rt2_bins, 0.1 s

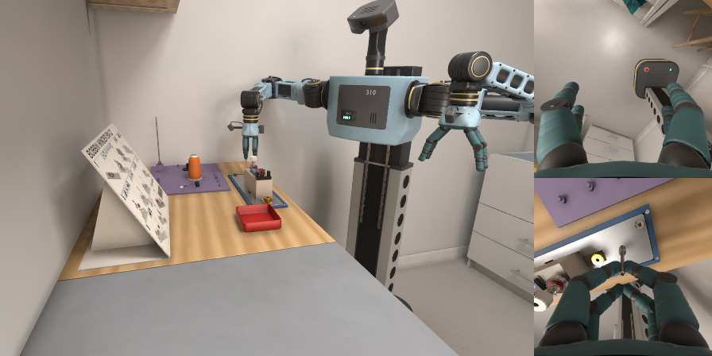R 308 -363 107, 0 0 -100, -74 -68 0, 1, tips 18 -9 130, 19 8 131, -19 6 130, -19 -5 130. L 285 360 219, 0 0 -100, 0 -100 0, 112, tips 19 66 131, 19 -66 131, -19 -66 131, -19 66 131. Base. Camera 1187 594 406, -68 -67 -29, -70 71 2

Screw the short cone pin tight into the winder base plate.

0 131 128 128 127 128 84 255 128 128 128 128 128 128 128 128 128 128 128 128 128 128 128 128 128 128 0 128 128 128 128 128 128 128 128 128 128 128 128 128 128 128
